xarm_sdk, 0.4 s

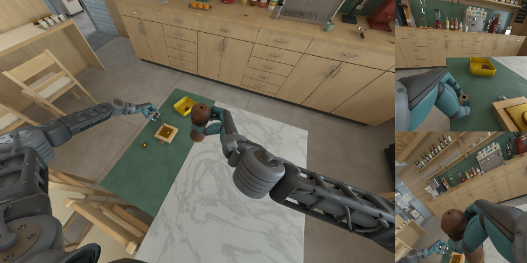R 444 125 342, 7 89 -46, 100 -8 0, 46, tips 15 16 124, 21 77 126, 4 77 126, -12 73 122. L 569 479 14, 5 -60 -80, -100 -7 -1, 17, tips 17 -23 124, 16 -64 125, 7 -44 68, -10 -41 61. Base. Head 25 59. Camera 221 29 675, 47 22 -86, 43 -90 0
right.set_servo_cartesian([444.2, 125.1, 342.0, -179.6, -62.8, 85.2])
right.set_gripper_position(407)
right.move_thumb(15.3, 16.0, 124.0)
right.move_index(20.7, 77.3, 125.6)
right.move_middle(3.8, 76.7, 125.5)
right.move_ring(-11.9, 72.9, 121.7)
left.set_servo_cartesian([568.7, 479.0, 13.8, -179.5, -37.1, -86.5])
left.set_gripper_position(147)
left.move_thumb(16.6, -22.5, 124.4)
left.move_index(15.7, -64.3, 125.4)
left.move_middle(6.7, -43.9, 68.4)
left.move_ring(-9.8, -40.5, 60.9)
base.move(0.0, 0.0, 0.0)
head.move(25.2, 59.1)

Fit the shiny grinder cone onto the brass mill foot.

right.set_servo_cartesian([444.2, 124.9, 342.3, -179.6, -62.8, 85.3])
right.set_gripper_position(279)
right.move_thumb(14.3, 32.0, 122.0)
right.move_index(21.7, 68.3, 124.6)
right.move_middle(4.6, 70.7, 123.8)
right.move_ring(-12.4, 70.0, 120.8)
left.set_servo_cartesian([565.4, 482.0, 40.4, -179.5, -38.6, -83.5])
left.set_gripper_position(16)
left.move_thumb(16.1, -29.9, 123.2)
left.move_index(15.6, -57.7, 123.6)
left.move_middle(6.7, -43.9, 64.5)
left.move_ring(-9.8, -41.5, 57.2)
